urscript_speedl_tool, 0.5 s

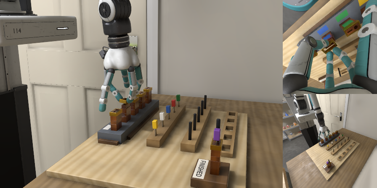R -48 226 847, 9 99 7, 95 -7 -31, 19, tips 0 -18 146, 102 -33 139, 9 13 146, -11 15 147, -94 -31 142. Base. Camera 343, 0 25 97, 100 1 0

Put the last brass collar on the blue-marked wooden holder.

speedl(in_tool([-0.001, 0.000, 0.004, -0.14, 0.18, -0.07]), a=5)
rq_move(249)
set_thumb([0.000, 0.000, 0.000])
set_index([0.000, 0.000, 0.000])
set_middle([0.000, 0.000, 0.000])
set_ring([-0.001, -0.002, 0.000])
set_little([0.001, 0.002, 0.002])
set_base([0.000, 0.000, 0.000])
